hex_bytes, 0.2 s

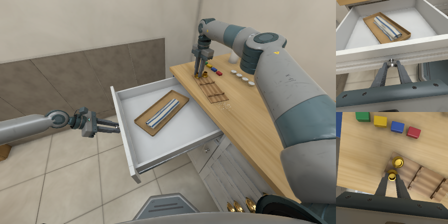R 196 439 712, 1 100 0, 53 -1 -85, 26. L -282 573 380, 64 71 30, 42 1 -91, 34. Base. Head -6 49. Camera 608, 0 75 66, 100 0 0

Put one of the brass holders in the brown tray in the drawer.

7067E36CB81C7F981EFFF800800800800800800CFF800800800800800
